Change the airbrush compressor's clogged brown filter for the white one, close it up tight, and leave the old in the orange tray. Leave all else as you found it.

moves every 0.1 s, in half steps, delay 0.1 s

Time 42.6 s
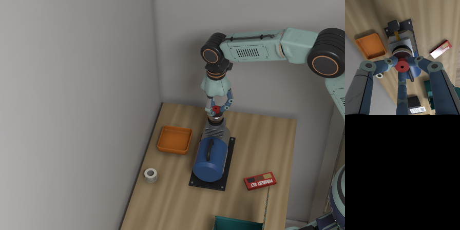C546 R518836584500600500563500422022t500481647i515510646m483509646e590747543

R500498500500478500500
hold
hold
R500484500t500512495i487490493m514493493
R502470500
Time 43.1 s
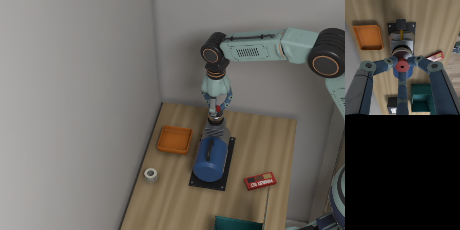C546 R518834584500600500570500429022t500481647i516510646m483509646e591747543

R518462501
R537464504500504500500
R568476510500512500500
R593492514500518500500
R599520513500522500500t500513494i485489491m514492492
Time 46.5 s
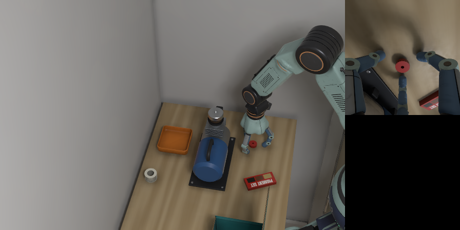C546 R552887588500600500540500408065t500457645i534520646m466520646e585752553

Rt500502501
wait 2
R500498500
R500494500
R500478500
R500458500
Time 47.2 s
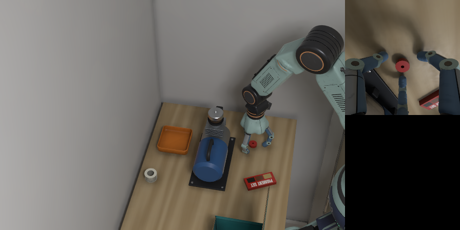C546 R552886588500600500540500408064t500460647i535520646m466520646e587751552

R498432500
R496410501
R494396499
R490392498
R484392499
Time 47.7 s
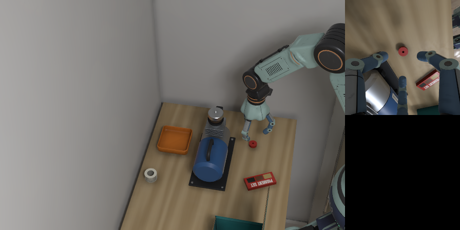C546 R551863588500600501540501408064t500460647i535520646m466520646e600743542

R480392499
R475392498
R469396495
R448412492
R426432491
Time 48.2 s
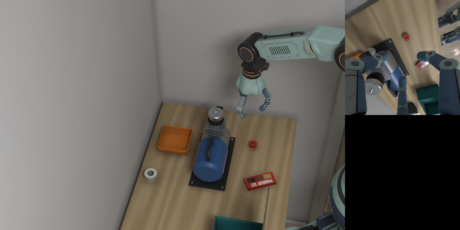C546 R544834587500600501540501408064t500460647i535520646m466520646e606740536

R407466490
R401492487
R413504487
R434506490
R465504495
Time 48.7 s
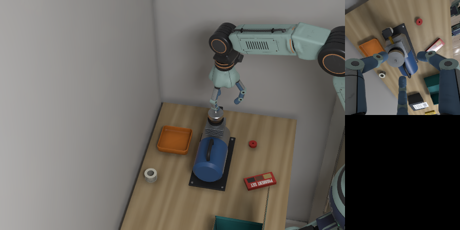C546 R521828584501600500540500408064t500460647i535520646m466520646e593746542

hold
hold
hold
R500518500
R500536500
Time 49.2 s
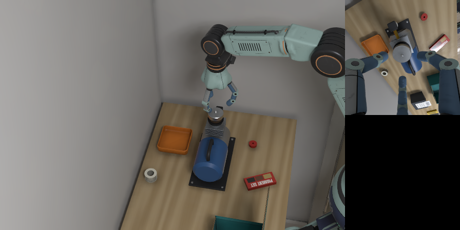C546 R518828584500600500540500408064t500460647i535520646m466520646e592746542

R500546500
R500548498
R500538498
R500528500
R500514502
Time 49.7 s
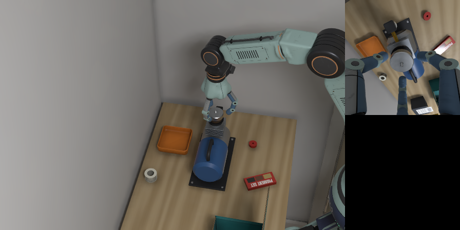C546 R518840584500600500540500408064t500460647i535520646m466520646e589748543

hold
R500500500
hold
Rt500505500i496498500m504498500
hold
Rt500505500i496498500
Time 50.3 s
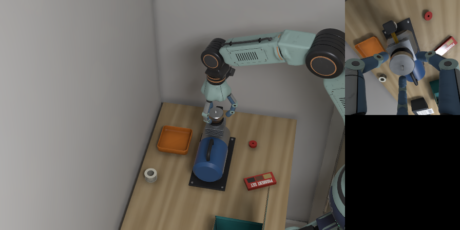C546 R518841584500600500540500408058t500464647i532519646m468519646e589748543

Rt500505500i496498500m503498500
Rt500505500i496498500m503498500
Rt500505500i496498500m503498500
Rt500500499i496498500m503498500
Rt500499499i496498500m503498500
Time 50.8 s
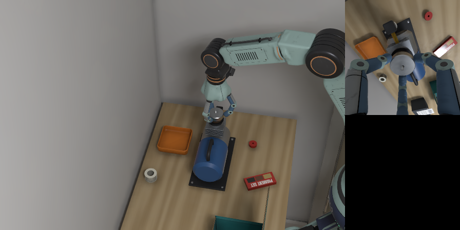C546 R518841584500600500540500408049t500468647i528516647m472517646e589748543

Rt500504499i498498499
Rt500509498i493496497m507496498
Rt500513497i488493496m512493496
Rt500513496i487492495m513492495
R500498500
R500486500
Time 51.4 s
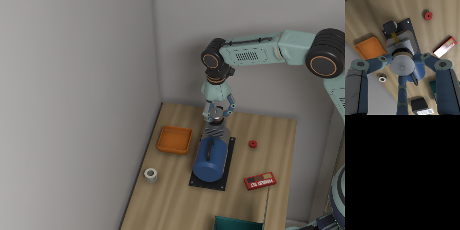C546 R518841584500600500540500408046t500470646i526515646m473516646e589748543

R500470498
R504454497
R509446495
R532450485
R559462475
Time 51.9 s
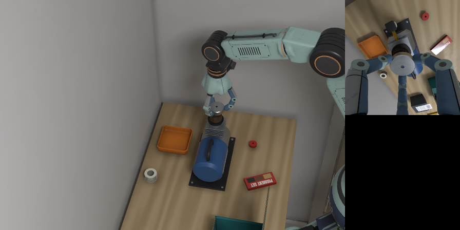C546 R520831583500600500540500408045t500470646i526515646m473516646e595745540

R579482463
R587506460
R577538464
R562566472
R540586482500498498500
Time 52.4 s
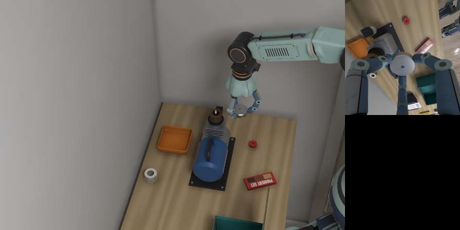C546 R538831574499600500540501408045t500470646i526515646m473516646e609739532

R523598490
R513604494
R511606494
R509604495
R508602497
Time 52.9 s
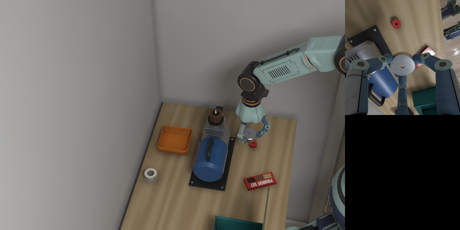C546 R545860571500600500541500409045t500470646i526515646m473516646e601742537

R506600497
R504592499
R502570500
R500546500
R500530500
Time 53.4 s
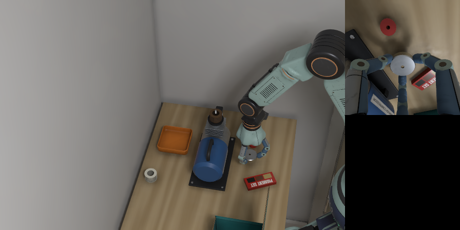C546 R546883571501600500540500409045t500470646i526515646m473516646e587749543

R500518500
R500508500
hold
hold
Rt500505499i493496498m507496498
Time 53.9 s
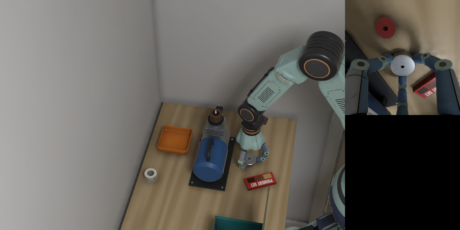C546 R546887571500600500540500409045t500470646i526515646m473516646e585751544

Rt500500499i499500500m501500500
Rt500498500i502501500m498501500
Rt500496500i504502500m496502500
Rt500494500i505503500m495503500
hold
Rm498501500
hold
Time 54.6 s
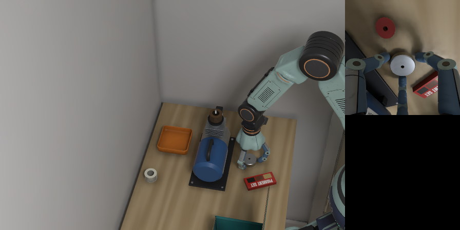C546 R546887571500600500540500409059t500463646i532519646m467519646e585751544

hold
R500498500
R500488500
R500470500
R500446500
R500420500
R496402501
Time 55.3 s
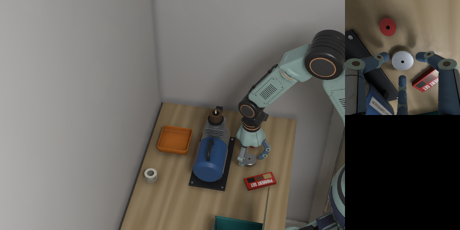C546 R546880571500600500540500409059t500462646i532519646m467519646e590748542

R494394503
R491392505
R489388506
R487390506
R483392509
